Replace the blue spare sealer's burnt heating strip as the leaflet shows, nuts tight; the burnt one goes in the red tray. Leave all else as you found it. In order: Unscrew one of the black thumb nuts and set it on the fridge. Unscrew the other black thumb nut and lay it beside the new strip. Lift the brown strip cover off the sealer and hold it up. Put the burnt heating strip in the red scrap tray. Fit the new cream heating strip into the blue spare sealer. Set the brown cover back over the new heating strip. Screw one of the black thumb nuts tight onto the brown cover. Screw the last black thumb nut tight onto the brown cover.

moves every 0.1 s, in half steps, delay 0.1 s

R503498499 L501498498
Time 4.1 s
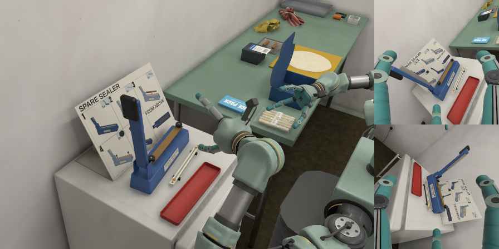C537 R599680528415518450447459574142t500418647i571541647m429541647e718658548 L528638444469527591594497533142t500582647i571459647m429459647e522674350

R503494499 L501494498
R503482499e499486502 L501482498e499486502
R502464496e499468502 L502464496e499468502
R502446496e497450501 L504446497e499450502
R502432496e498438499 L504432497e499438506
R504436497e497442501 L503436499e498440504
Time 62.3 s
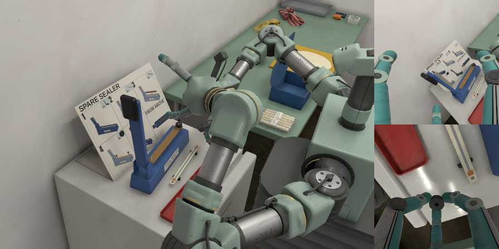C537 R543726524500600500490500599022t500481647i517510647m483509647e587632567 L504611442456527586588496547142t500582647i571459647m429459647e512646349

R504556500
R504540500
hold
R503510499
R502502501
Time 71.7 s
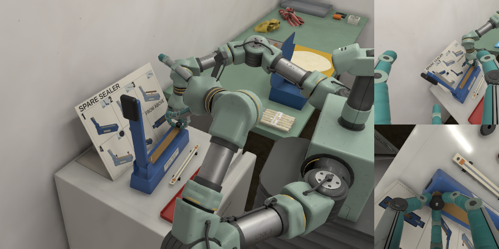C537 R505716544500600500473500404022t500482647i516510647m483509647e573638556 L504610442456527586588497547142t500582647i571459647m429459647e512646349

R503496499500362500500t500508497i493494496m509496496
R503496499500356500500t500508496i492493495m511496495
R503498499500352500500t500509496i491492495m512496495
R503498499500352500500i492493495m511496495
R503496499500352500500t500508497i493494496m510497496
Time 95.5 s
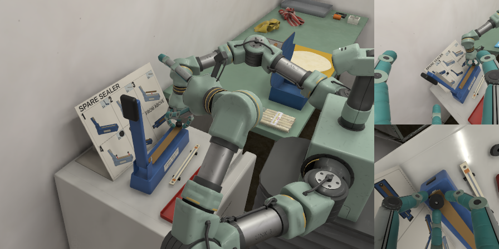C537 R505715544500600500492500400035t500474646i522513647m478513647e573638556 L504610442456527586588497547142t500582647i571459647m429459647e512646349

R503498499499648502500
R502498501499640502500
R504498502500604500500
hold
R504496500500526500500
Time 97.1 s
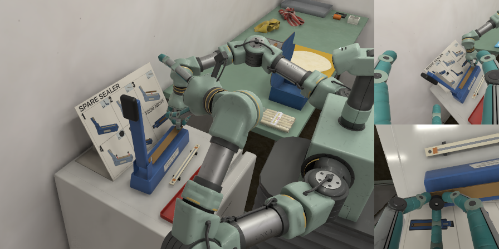C537 R505715544500600500410500455024t500480647i517510647m482510647e573638557 L504610442456527586588497547142t500582647i571459647m429459647e512646348

R502498501500378500500t500509496i488493494m512494494
R504498502500362500500t500505498i493495497m508497497
R504496502500356500500
R504498502500354500500t500506497i492494496m508497496
R502498501500352500500t500507497i491493495m510496495
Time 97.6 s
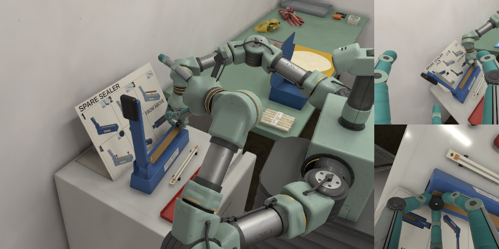C537 R505715544500600500469500405022t500481646i516510646m483509646e573638556 L504610442456527586588496547142t500582647i571459647m429459647e512646348

R503498499500352500500t500508497i490492495m511495495
R503498499500352500500
R503498499500352500500
R503498499500352500500
R503498499500354500500
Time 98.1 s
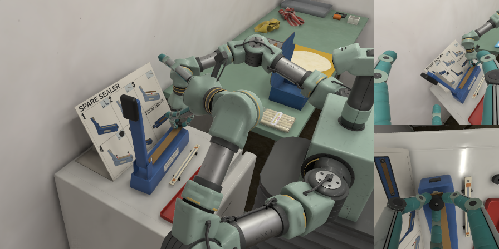C537 R505716544500600500553500415021t500481646i516510646m483509646e572638556 L504610442456527586588497547142t500582647i571459647m429459647e512646348

R503498499500354500500
R503498499500354500500
R502498501500352500500
R503498499500352500500
R503498499500352500500
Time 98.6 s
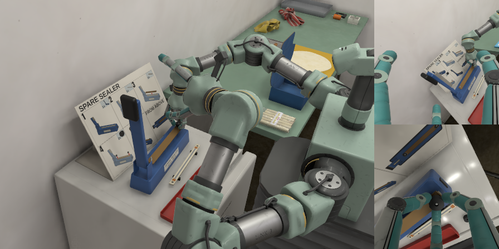C537 R505716544500600500600500496021t500481646i516510646m484509646e572637556 L504610442456527586588497547142t500582647i571459647m429459647e512646348

R503498499500352500500
R503498499498352499500
R503498499498352499500
R503498499498354499500
R504498500500354500500
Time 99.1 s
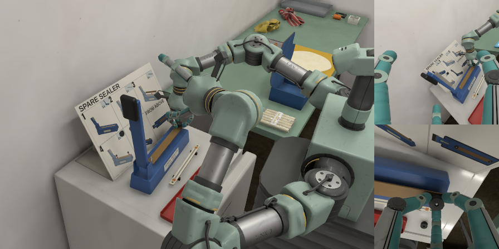C537 R505715544500600500551500586021t500481646i516510646m483509646e572637556 L504610442456527586588497547142t500582647i571459647m429459647e512646348

R504498500499354502500
R504498500500352500500
R503498499500352500500
R503498499500352500500
R503498499500352500500t500507497i490491494m511496495
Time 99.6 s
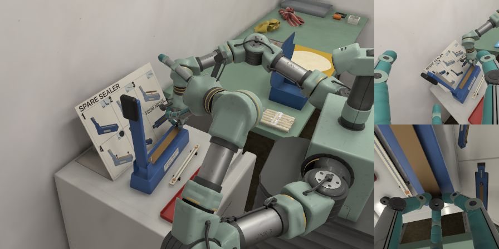C537 R505715544500600500458500591021t500481646i516510646m483509646e572636556 L504610442456527586588497547142t500582647i571459647m429459647e512646348

R504498500500360500500
R504498500500396500500
R504498500500438500500
Rt500506498i492493496m510497496
Rt500504499i494494497m508498497
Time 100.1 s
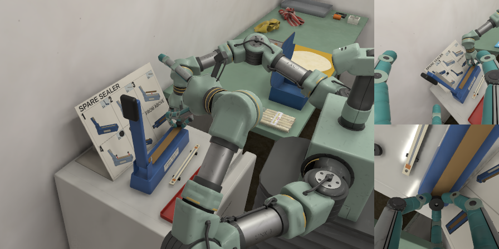C537 R505715544500600500408500539021t500481646i516509646m483509646e573636556 L504610442456527586588497547142t500582647i571459647m429459647e512646348

Rt500504498
Rt500505497m508497496
Rt500504498i494495497m507497497
Rt500501500i498498499m502499499
Rt500499501i501500500m499500500
Rt500498500i502501500m498501500
R502498501t500497500i503501500m497502500
Rt500496500i503502500m497502500
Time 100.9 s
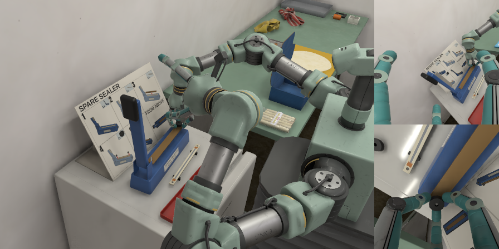C537 R505715544500600500407500537026t500479646i518510647m481510646e573636556 L504610442456527586588497547142t500582647i571459647m429459647e512646348

R502496501
Rt500498500i503502500
hold
Rt500499500
R504494502500508500500
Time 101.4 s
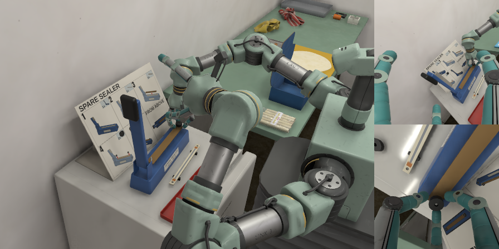C537 R505715544500600500407500537033t500476646i521513647m479512646e572636556 L504610442456527586588496547142t500582647i571459647m429459647e512646348

R504494502500544500500
R504494502500586500500
R503496499500620500500
R503498499500638500500
R503498499500644500500e497502494
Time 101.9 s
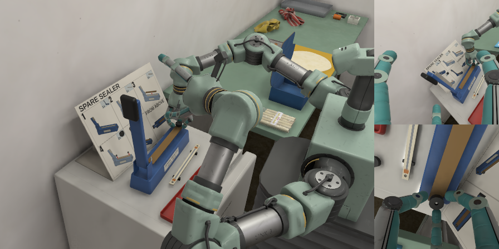C537 R505715544500600500431500572034t500475646i522513647m479512646e572636556 L504610442456527586588497547142t500582647i571459647m429459647e512646348

R504498500499646502500
R504496500499646502500
R504496500500646500500
R504498502500648500500
R504498502500648500500
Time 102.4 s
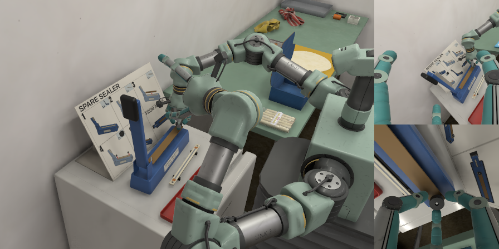C537 R505715544500600500520500598034t500475646i522513647m479512646e572636556 L504610442456527586588497547142t500582647i571459647m429459647e512646349

R504498500500648500500
R504498500500646500500
R503498499500646500500
R503498499500646500500
R503498499500648500500
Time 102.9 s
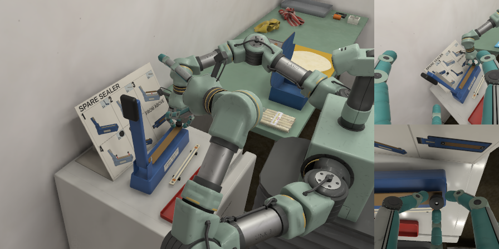C537 R505715544500600500592500539034t500475646i522513647m479512646e573637556 L504610442456527586588497547142t500582647i571459647m429459647e512646349

R504498500500648500500
R504498502500648500500
R504496502502648501500e496500495
R502496501502646501500
R503496499500646500500
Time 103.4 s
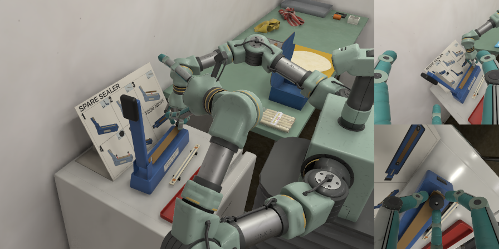C537 R505715544500600500584500445034t500475646i522513647m479512646e573637556 L504610442456527586588497547142t500582647i571459647m429459647e512646349

R503498499500646500500
R504498500500648500500
R504498502500648500500
R504498502500648500500
R504498500500648500500
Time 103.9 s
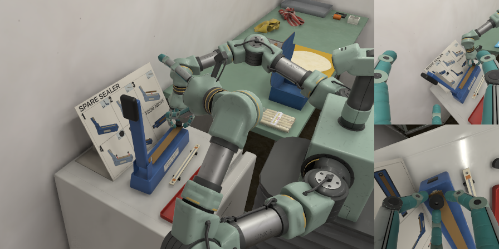C537 R505715544500600500502500400034t500475646i522513647m479512646e573637556 L504610442456527586588497547142t500582647i571459647m429459647e512646348

R503498499500646500500
R503498499500646500500
R504498500500640500500
R504498500500604500500
R504498500500562500500
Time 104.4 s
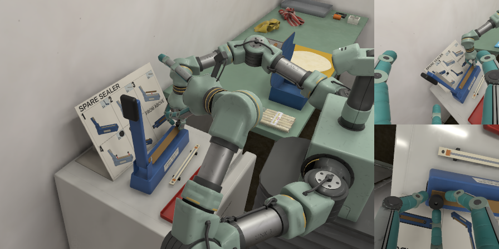C537 R505715544500600500419500441034t500475646i522513647m479512646e573638557 L504610442456527586588496547142t500582647i571459647m429459647e512646348

hold
hold
hold
hold
R504498502t500504500i496497500m503498500
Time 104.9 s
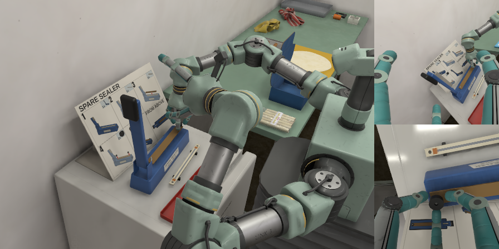C537 R505715544501600500410500457034t500475646i522513647m479512646e573639557 L504610442456527586588497547142t500582647i571459647m429459647e512646348

R504500502t500505500i495497500m504498500
Rm504498500
Rt500505500i495497500m504498500
Rt500505500i495497500m504498500
Rt500501500i497498499m502499499
Rt500504498i493496496m506496497
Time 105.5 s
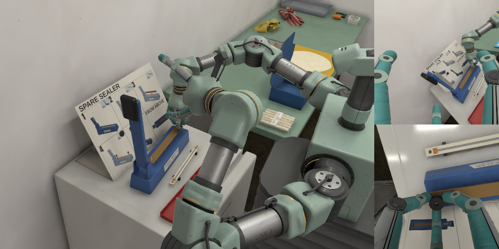C537 R505715544500600500410500457024t500481647i517510648m482510647e573639557 L504610442456527586588497547142t500582647i571459647m429459647e512646348

R502500501t500505497i492496495m507496496
Ri493496496
R502498501501494503500
R504498500501458503500
R504498500499416502500
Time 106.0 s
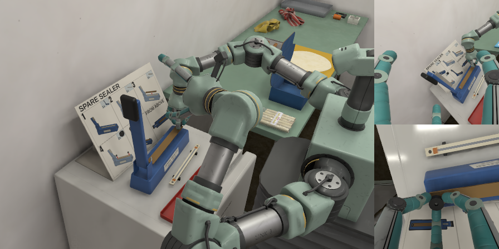C537 R505715544500600500410500456022t500480646i516510646m483509646e573639557 L504610442456527586588496547142t500582647i571459647m429459647e512646348

R504498500500380500500
R502498501500364500500
R502498501500356500500
R502498501500354500500
R502498501500354500500
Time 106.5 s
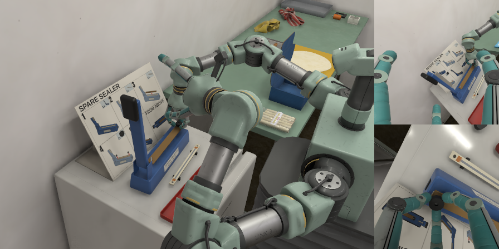C537 R505715544500600500477500403023t500481646i516510646m483509646e573638557 L504610442456527586588497547142t500582647i571459647m429459647e512646349

R503498499500354500500
R503498499500354500500
R503498499500354500500
R503498499500354500500
R503498499500354500500
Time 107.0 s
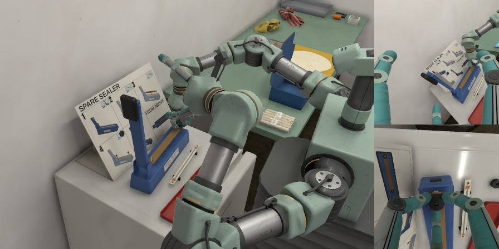C537 R505715544500600500567500426023t500481646i516510646m483509646e572638556 L504610442456527586588497547142t500582647i571459647m429459647e512646349

R503498499500354500500
R503498499499354502500
R503498499499354502500
R504498500500354500500
R504498500500354500500
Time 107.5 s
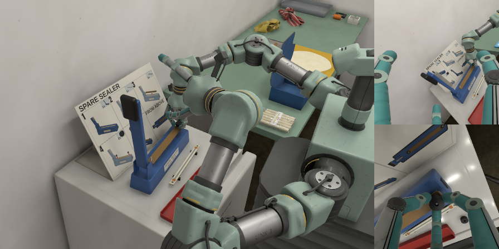C537 R505715544500600500599500513023t500481646i517510646m483510646e573637556 L504610442456527586588497547142t500582647i571459647m429459647e512646349

R504498500500354500500
R503498499500356500500i494495497m506497498
R503498499500356500500
R503498499500354500500
R504498500500354500500
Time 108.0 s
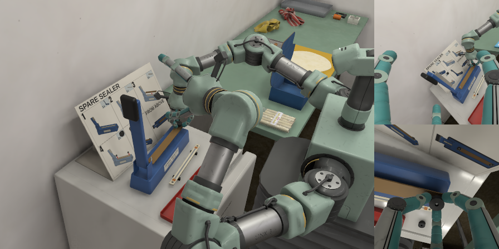C537 R505715544500600500555500584023t500481646i517510646m483510646e572637556 L504610442456527586588497547142t500582647i571459647m429459647e512646348

R504498500500354500500
R504498500500354500500
R502498501500354500500
R502498501500354500500
R502498501500354500500
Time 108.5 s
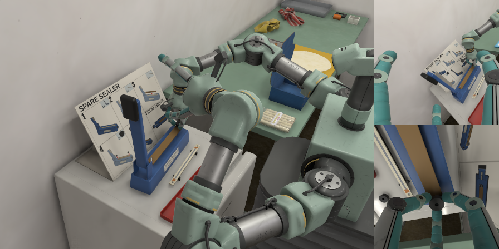C537 R505715544500600500453500588022t500481646i517509646m484510646e572636556 L504610442456527586588497547142t500582647i571459647m429459647e512646348

R504500502500362500500
R504498502500398500500
R504498500500440500500
hold
hold
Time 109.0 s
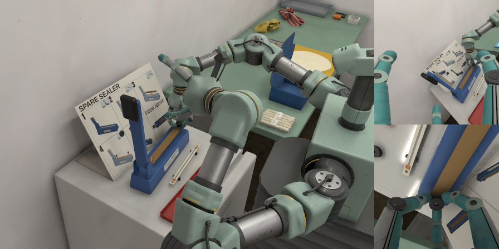C537 R505715544500600500410500544022t500481646i517509646m484510646e572636556 L504610442456527586588497547142t500582647i571459647m429459647e512646348

hold
Ri493497497
hold
R502494501
R502490501
R502482501
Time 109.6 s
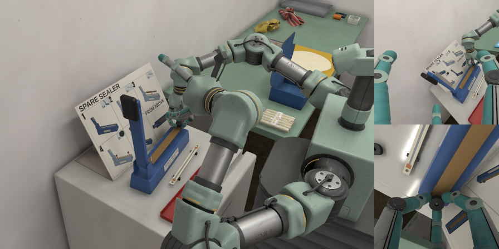C537 R505715544500600500410500543022t500481646i517509646m484510646e572636556 L504610442456527586588496547142t500582647i571459647m429459647e512646348

R504478500
R504474500
R504472500
R504470502
R502470501i493497497m505495497
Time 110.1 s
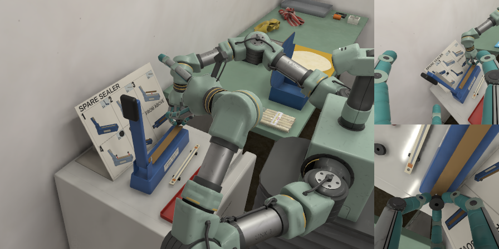C537 R505712544500600500410500543022t500481646i517509646m483510646e573634556 L504610442456527586588497547142t500582647i571459647m429459647e512646348

R503478499
R503486499
hold
hold
hold
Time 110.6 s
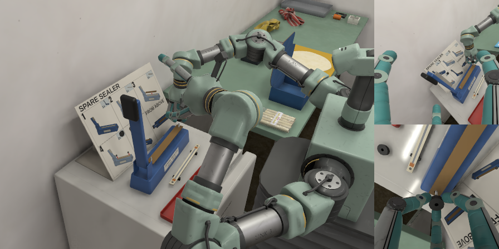C537 R505708544500600500410500543022t500481646i516510646m483509646e573632555 L504610442456527586588497547142t500582647i571459647m429459647e512646348

R528498506500524500500
R556498515500550500500e539486533
R589498524500582500500e566480554
R610502528499604502500e584482567
R618520531497616501500e588496569
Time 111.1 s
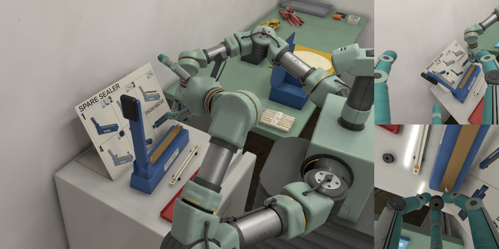C537 R515708547500600501429500570022t500481646i516510646m483509646e582629562 L504610442456527586588496547142t500582647i571459647m429459647e512646349

R608542527497616501500m506497497e577518563
R579574523498600499500e548540545
R549600515498576499500
R523608508501550498500
R510602503500528500500
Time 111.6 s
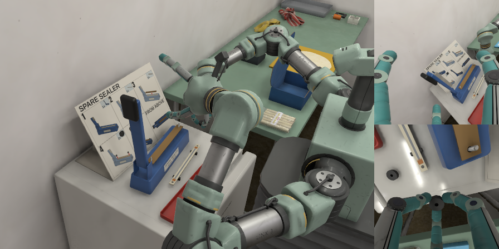C537 R530722551500600500483500599022t500481646i516510646m483510646e592636571 L504610442456527586588497547142t500582647i571459647m429459647e512647349

R504582502500514500500
R504566500
R504548500
R503536499
R502520501
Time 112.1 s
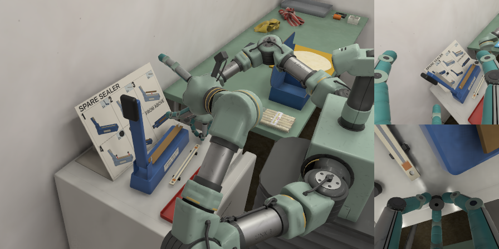C537 R530735551500600500489500599022t500481646i516510646m483510646e590644571 L504610442456527586588497547142t500582647i571459647m429459647e512646349

hold
hold
R503498499
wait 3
Rt500503498i495497498m505497498 L507524508497498485500t500496500i496502500m504502500
Rt500501499i498499499m502499499 L511552517493494467500t500488500i489506500m511506500
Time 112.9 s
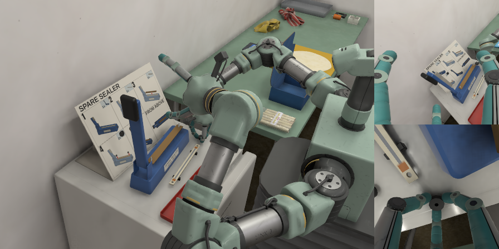C537 R530737551500600500489500599022t500481646i516510646m483510646e589645571 L504610442456527586588496547142t500582647i571459647m429459647e512646349

R503490499t500499500i501500500m499500500 L517582528489492449500t500488500i490506500m510506500
R502478501t500498500i502501500m498501500 L518598533486488438500t500490500i491506500m509506500
R502458501t500497500i503502500m497502500 L520606534484484434500t500494500i491506500m509506500
R502438501t500496500i504502500m496502500 L519610536480482432500t500495500i490506500m510506500
R504410502499504506500t500488500i510506500m490506500 L522612535480480432500t500495500i490505500m510505500
